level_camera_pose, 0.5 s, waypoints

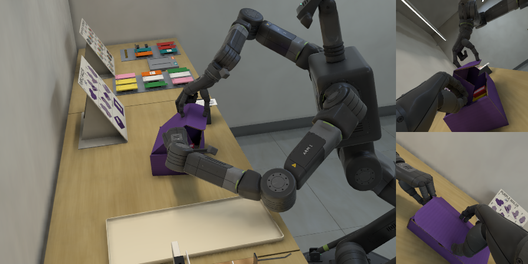R -70 672 1785, -14 99 -2, -99 -14 -8, 61, tips 15 8 124, 24 85 126, 6 85 125, -10 40 66, -21 39 59. L -117 740 1658, -7 71 70, 8 71 -70, 0, tips 16 -44 123, 24 -53 125, 6 -50 125, -10 -42 60, -21 -40 55. Base. Camera 1643, -3 38 92, 100 8 0
R482668696486599498401486492061t500500500i500500500m500500500r500500500l500500500 L471685665493571570508571430000t500500500i500500500m500500500r500500500l500500500 B500500500

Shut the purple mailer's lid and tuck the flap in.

R482668696487599498401487492060t501501499i500498500m500499500l501500499 L470684654t500497499i500501500m500502499r500500499
